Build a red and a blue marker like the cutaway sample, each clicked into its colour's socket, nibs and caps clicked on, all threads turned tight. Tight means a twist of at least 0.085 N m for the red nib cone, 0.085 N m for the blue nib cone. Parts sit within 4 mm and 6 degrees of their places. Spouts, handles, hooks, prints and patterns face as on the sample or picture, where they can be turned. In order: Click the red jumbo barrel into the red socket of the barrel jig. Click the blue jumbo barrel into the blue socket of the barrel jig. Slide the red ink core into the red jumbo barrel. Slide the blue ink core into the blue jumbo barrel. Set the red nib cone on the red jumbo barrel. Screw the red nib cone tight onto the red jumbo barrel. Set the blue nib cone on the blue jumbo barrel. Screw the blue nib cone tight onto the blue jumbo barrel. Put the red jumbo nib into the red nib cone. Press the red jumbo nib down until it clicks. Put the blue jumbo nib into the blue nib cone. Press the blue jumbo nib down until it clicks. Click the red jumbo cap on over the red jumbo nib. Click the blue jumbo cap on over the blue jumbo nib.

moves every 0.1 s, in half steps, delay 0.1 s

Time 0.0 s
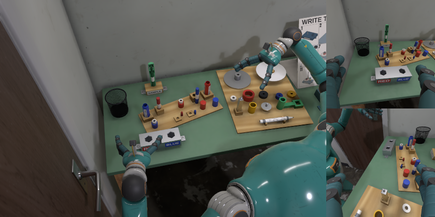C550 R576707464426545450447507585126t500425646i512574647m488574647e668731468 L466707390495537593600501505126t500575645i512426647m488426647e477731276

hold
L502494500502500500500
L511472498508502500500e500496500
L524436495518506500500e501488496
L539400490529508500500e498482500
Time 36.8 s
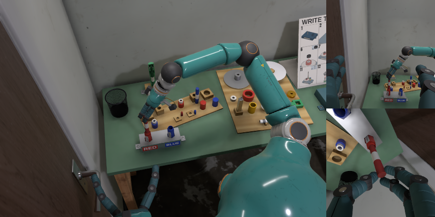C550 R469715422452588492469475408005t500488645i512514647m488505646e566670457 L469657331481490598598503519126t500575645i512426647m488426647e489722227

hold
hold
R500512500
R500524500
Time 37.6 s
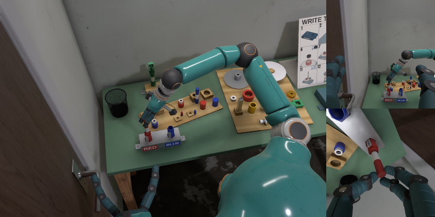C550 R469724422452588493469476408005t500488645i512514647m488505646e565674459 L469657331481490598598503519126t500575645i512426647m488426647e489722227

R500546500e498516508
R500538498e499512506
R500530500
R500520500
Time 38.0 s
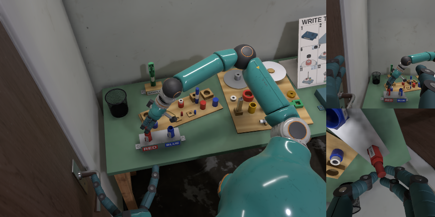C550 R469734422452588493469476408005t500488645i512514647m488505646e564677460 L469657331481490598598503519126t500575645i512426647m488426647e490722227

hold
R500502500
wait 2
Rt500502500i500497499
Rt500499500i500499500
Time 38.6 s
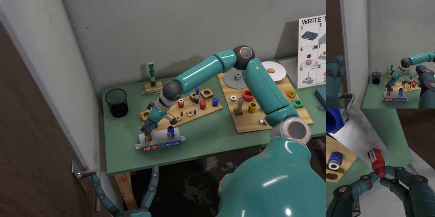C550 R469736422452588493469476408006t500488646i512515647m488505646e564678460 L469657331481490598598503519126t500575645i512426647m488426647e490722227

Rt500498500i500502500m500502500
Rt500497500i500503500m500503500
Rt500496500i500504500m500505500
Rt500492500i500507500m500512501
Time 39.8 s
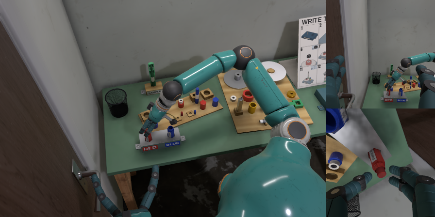C550 R469735422452588493469476408030t500476646i512523646m488523647e564678460 L469657331481490598598503519126t500575645i512426647m488426647e490722227

R517476518
R538484541500502500500
R559494561500504500500e568498526
R569496570502506500500
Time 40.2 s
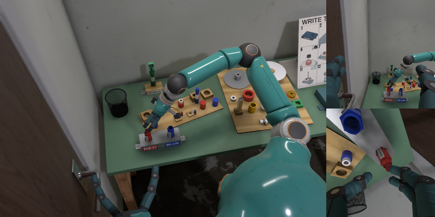C550 R477732430452588494467476409030t500476646i512523646m488523647e574677464 L469657331481490598598503519126t500575645i512426647m488426647e489722227

R573496572
R573496572502504498500
R572498574500506498500e587508514
R572498574500506500500e588508508
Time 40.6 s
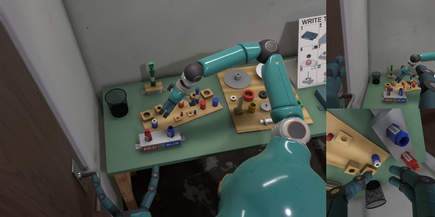C550 R493731446452588497464477410030t500476646i512523646m488523647e593679469 L469657331481490598598503519126t500575645i512426647m488426647e489722227

R573496572502504500500
R573496572502504498500
R570496574502506498500
R570498574
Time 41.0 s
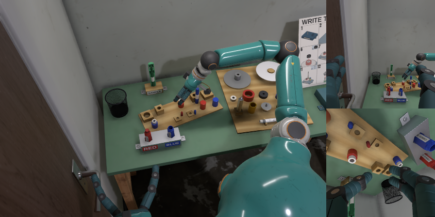C550 R509730462452588499461478411030t500476646i512523646m488523647e612682469 L469657331481490598598503519126t500575645i512426647m488426647e489722227

R569498570502504500500
R566498567502506500500
R554496554
R537498538500502498500
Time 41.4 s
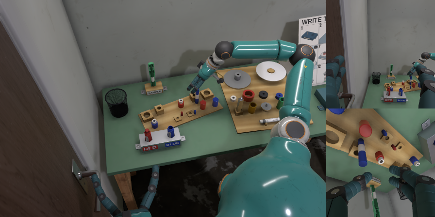C550 R522729476451587501458478412030t500476646i512523646m488523647e625686466 L469657331481490598598503519126t500575645i512426647m488426647e489722227

R520500521500502498500
hold
hold
hold
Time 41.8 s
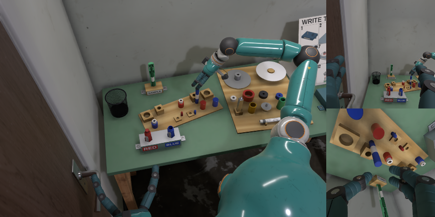C550 R525729479452588502457478412030t500476646i512523646m488523647e627686466 L469657331481490598598503519126t500575645i512426647m488426647e489722227

R498514502
R495528503
R498534502
R500530500
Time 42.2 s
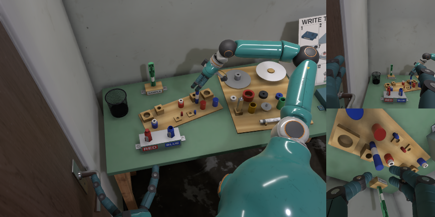C550 R524734479452588502457478412030t500476646i512523646m488523647e627687466 L469657331481490598598503519126t500575645i512426647m488426647e489722227

R500520500e502496498
hold
hold
hold
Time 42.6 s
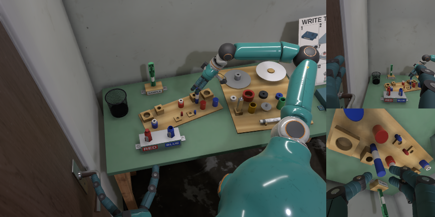C550 R524737479452588502457478412030t500476646i512523646m488523647e627686466 L469657331481490598598503519126t500575645i512426647m488426647e489722227

R502502498
hold
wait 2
Rt500506500i500495500m500495500
hold
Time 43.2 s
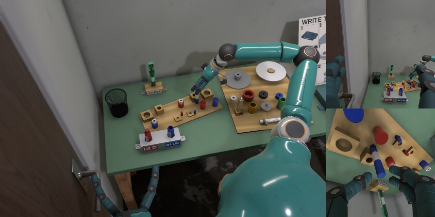C550 R525737479452588502457478412029t500477646i512523646m488522647e627686466 L469657331481490598598503519126t500575645i512426647m488426647e489722227

Rt500506500m500495500
Rt500506500i500495500m500495500
Rt500506500i500495500m500495500
Rt500506500m500495500
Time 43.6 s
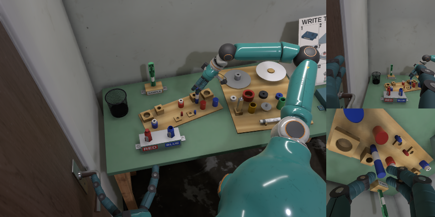C550 R525737479452588502457478412015t500484646i512517646m488516647e627686466 L469657331481490598598503519126t500575645i512426647m488426647e489722227

Rt500506500i500495500m500494500
Rt500501500i500500501m500494500
Ri500500499m500494500
Ri500500499m500494500
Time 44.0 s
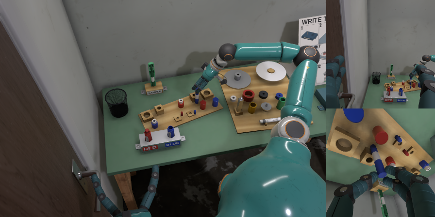C550 R525737479452588502457478412009t500487646i512516647m488509647e627686466 L469657331481490598598503519126t500575645i512426647m488426647e489722227

Rt500503499i500497499m500499499
Rt500506498i500495499m500498499
R500494500t500507498
R500484500i500495499m500499499
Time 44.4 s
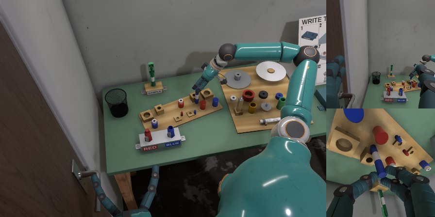C550 R525736479452588502457478412006t500488646i512516647m488507646e627686466 L469657331481490598598503519126t500575645i512426647m488426647e489722227

R500468500t500505498i500494498m500499499
R500450500t500504498
R498444500
R500452500
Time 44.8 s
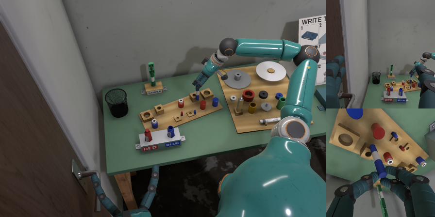C550 R525727479452588502457478412005t500489646i512516647m488506645e627685466 L469657331481490598598503519126t500575645i512426647m488426647e489722227

R500468500
hold
hold
hold
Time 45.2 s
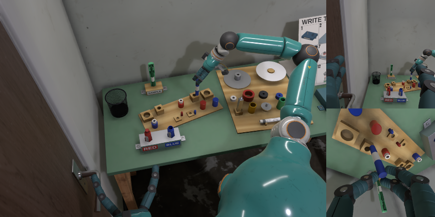C550 R525723479452588502457478412005t500489646i512516647m488506645e626684466 L469657331481490598598503519126t500575645i512426647m488426647e489722227

hold
R499486496
R494474489498500500500
R475474462
R457482432498500500500
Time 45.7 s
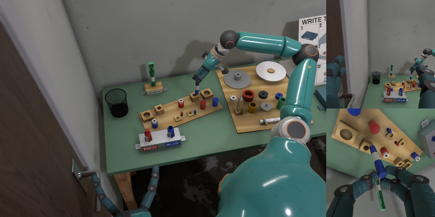C550 R524719477452588501457478413005t500489646i512516647m488506645e624683466 L469657331481490598598503519126t500575645i512426647m488426647e489722227

R449488414e456478505
R445488409498500502500e448474503
R444488409496500501500e440472502
R444490409
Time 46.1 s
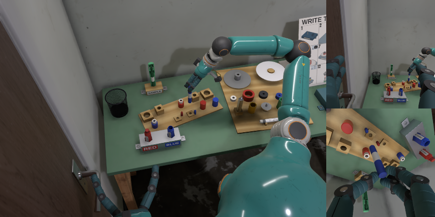C550 R512716458452588500457477413005t500489645i512516647m488506645e612678467 L469657331481490598598503519126t500575645i512426647m488426647e490722227

R444490407
R444488407496498501500
R447488411e427472487
R453490421e432470482
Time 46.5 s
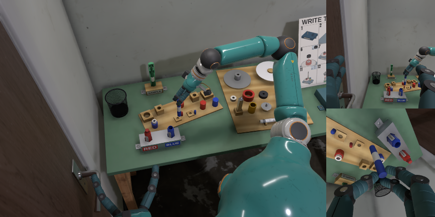C550 R500714438452588498457475413005t500489645i512516647m488506645e596672466 L469657331481490598598503519126t500575645i512426647m488426647e490722227

R466492440498500500500e448478483
R477494463
R489498483
hold
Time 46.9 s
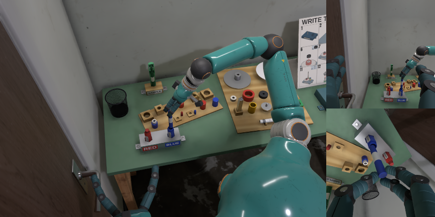C550 R493713426452588498457474413005t500489645i512516647m488506645e587669463 L469657331481490598598503519126t500575645i512426647m488426647e489722227

R500500500
hold
hold
R502504502
R504508503
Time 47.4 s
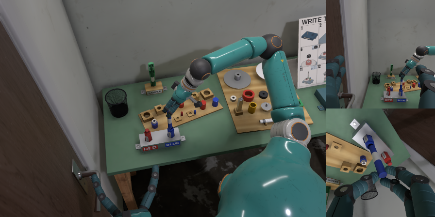C550 R493713426452588497457474413005t500489645i512516647m488506645e588669463 L469657331481490598598503519126t500575645i512426647m488426647e489722227

R504512503502500502500
R502512500
R500506500500500500500
R500502500
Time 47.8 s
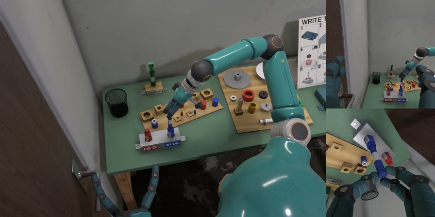C550 R494715426451587498458474413005t500489645i512516647m488506645e588670464 L469657331481490598598503519126t500575645i512426647m488426647e489722227

hold
hold
R500510500
R500524500
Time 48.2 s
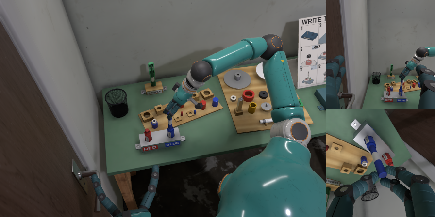C550 R494716426451587498458474413005t500489645i512516647m488506645e588670464 L469657331481490598598503519126t500575645i512426647m488426647e489722227

R500540500
R500550500
R500556500
R500554500e495512505
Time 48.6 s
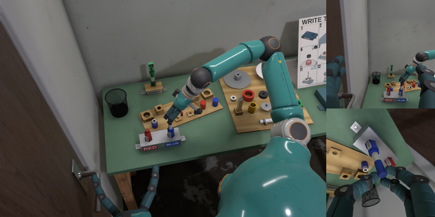C550 R494726427451587498457474413005t500489645i512516647m488506645e587674466 L469657331481490598598503519126t500575645i512426647m488426647e489722227

R500548500
R500538498
R502528500
R500518500
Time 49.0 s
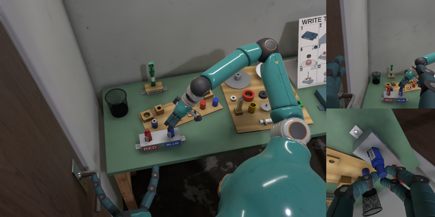C550 R494735427451587498457474413005t500489645i512516647m488506645e586676467 L469657331481490598598503519126t500575645i512426647m488426647e489722227

R500510500
hold
hold
Rt500503499i500495499
Rt500501500i500498500
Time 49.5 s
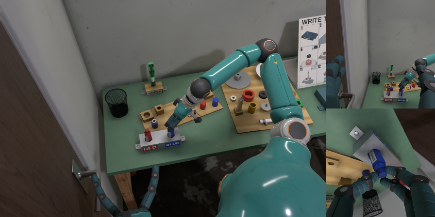C550 R494736427451587498457474413005t500489645i512516647m488506645e586676467 L469657331481490598598503519126t500575645i512426647m488426647e489722227

Rt500499500i500501500m500501500
Rt500498500i500502500m500503500
Rt500496500i500503500m500504500
Rt500495500i500504500m500505500
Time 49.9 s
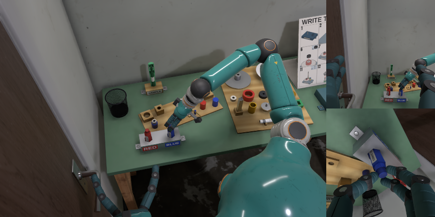C550 R494736427451587498457474413009t500487645i512518647m488508645e586676467 L469657331481490598598503519126t500575645i512426647m488426647e489722227

Rt500485500i500511499m500515501
Rt500484500i500512499m500518501
Rt500488500i500507500
Rt500495500i500502500
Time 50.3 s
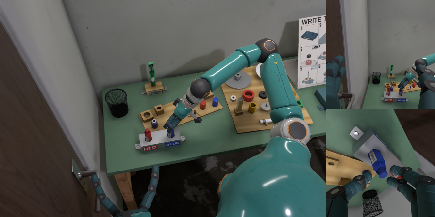C550 R494736427451587498457474413038t500472646i512529647m488524646e586676467 L469657331481490598598503519126t500575645i512426647m488426647e489722227

Rm500504500
hold
R500498500
R500486500
R502470502
